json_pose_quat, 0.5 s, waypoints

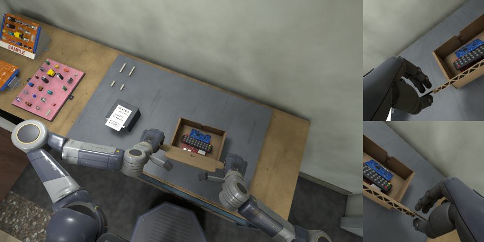R 420 -145 1039, 6 0 -100, 100 -1 6, 14, tips 15 26 125, 24 53 126, 6 57 125, -10 40 66, -22 39 59. L 420 144 1040, 7 0 -100, -100 0 -7, 10, tips 15 -31 125, 24 -56 126, 6 -55 125, -10 -40 66, -21 -39 60. Base. Camera 194 -28 1949, 36 12 -93, 32 -95 0
{"right": {"position": [0.420, -0.145, 1.039], "rotation": [0.021, 0.710, 0.704, 0.019], "gripper": 0.014, "thumb": [0.015, 0.026, 0.125], "index": [0.024, 0.053, 0.126], "middle": [0.006, 0.057, 0.125], "ring": [-0.010, 0.040, 0.066], "little": [-0.022, 0.039, 0.059]}, "left": {"position": [0.420, 0.144, 1.040], "rotation": [0.024, -0.706, 0.708, -0.023], "gripper": 0.010, "thumb": [0.015, -0.031, 0.125], "index": [0.024, -0.056, 0.126], "middle": [0.006, -0.055, 0.125], "ring": [-0.010, -0.040, 0.066], "little": [-0.021, -0.039, 0.060]}, "base": [0.000, 0.000, 0.000]}

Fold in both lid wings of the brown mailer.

{"right": {"position": [0.445, -0.145, 1.043], "rotation": [0.004, 0.710, 0.704, 0.008], "gripper": 0.003, "thumb": [0.015, 0.032, 0.125], "index": [0.024, 0.050, 0.126], "middle": [0.006, 0.050, 0.125], "ring": [-0.010, 0.040, 0.065], "little": [-0.021, 0.039, 0.059]}, "left": {"position": [0.445, 0.144, 1.044], "rotation": [0.008, -0.705, 0.709, -0.006], "gripper": 0.000, "thumb": [0.016, -0.045, 0.121], "index": [0.023, -0.049, 0.124], "middle": [0.006, -0.048, 0.122], "ring": [-0.010, -0.040, 0.063], "little": [-0.020, -0.039, 0.057]}}
